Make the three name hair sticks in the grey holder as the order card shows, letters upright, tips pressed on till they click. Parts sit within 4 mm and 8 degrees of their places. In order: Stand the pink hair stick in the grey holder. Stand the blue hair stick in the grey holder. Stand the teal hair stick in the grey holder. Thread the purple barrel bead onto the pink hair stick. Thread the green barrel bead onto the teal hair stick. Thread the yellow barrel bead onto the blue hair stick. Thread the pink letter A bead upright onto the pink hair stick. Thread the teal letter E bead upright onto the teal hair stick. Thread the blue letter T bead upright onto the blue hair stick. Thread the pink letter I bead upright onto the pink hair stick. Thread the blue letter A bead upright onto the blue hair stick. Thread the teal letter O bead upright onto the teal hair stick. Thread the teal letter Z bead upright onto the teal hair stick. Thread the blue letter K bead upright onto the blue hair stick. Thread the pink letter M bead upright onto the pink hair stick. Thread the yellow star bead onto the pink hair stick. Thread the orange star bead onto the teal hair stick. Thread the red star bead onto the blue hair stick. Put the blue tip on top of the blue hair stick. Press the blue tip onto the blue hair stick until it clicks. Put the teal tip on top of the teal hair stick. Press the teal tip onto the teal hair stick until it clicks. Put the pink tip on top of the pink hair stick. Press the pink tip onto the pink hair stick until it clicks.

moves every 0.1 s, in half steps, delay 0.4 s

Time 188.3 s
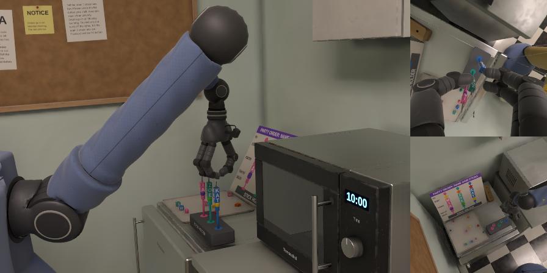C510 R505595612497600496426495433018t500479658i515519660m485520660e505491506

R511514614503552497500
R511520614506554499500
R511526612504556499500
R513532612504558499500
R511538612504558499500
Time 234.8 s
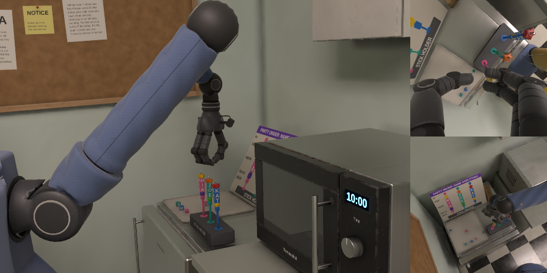C510 R500593645497600498446497416018t500479659i515520660m485519660e503486533

R495524589503422497500e497526589
R495528589502422498500e494528592
R497530587502424498500e498538591
R497534589502424498500e495540589
R497540589502424498500e492544590
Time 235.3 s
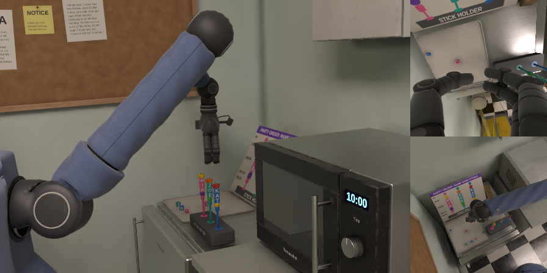C510 R500599671500600498515498401018t500479659i515520660m485519660e501490560

R495544589502424498500e478536593
R498552591502424498500e480546595
R497556589502426498500e492564594
R498564582499432496500e487562589
R499562568499444496500e476546577
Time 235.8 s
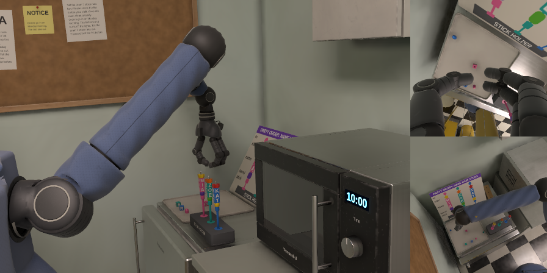C510 R499609696502600498576497435018t500479659i515520660m485519660e497497585

R497558552502456498500
R499550531502470500500
R499542515502480500500
R501528504
R500514500502496500500
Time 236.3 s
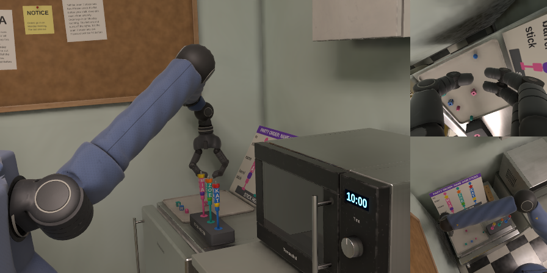C510 R499626718505600498599495491018t500479659i515520660m485519660e490509609

R498506498
R498502498502500500500
hold
hold
hold
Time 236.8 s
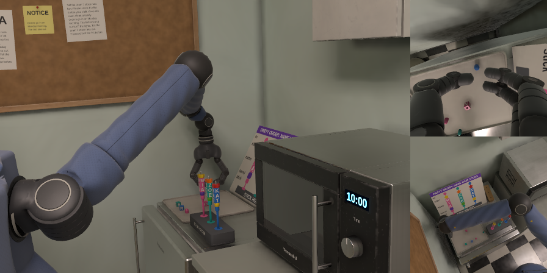C510 R499635722505600498600495504018t500479659i515520660m485519660e488514615

R495508497
R493520495
R495528495
R497528497
R498522498
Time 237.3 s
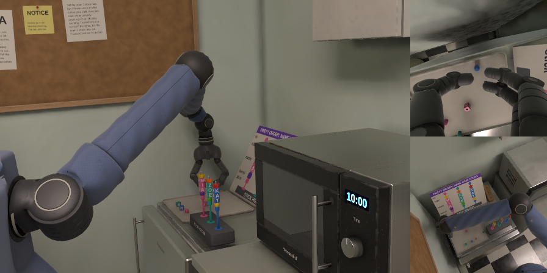C510 R499636722505600499600495504018t500479659i515520660m485519660e489514615

R498516498
R498508498
hold
hold
hold
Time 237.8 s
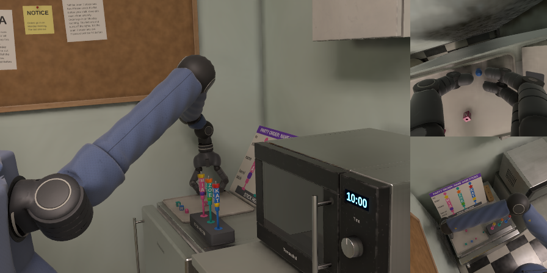C510 R498644722505600499600495504018t500479659i515520660m485519660e490517616

Rt500506500i500495500m500495500
hold
Ri500495500m500495500
Rt500503500i500495500m500495500
Rt500503500i500495500m500495500
Rt500499500i500500499m500495500
Ri500501499m500495500
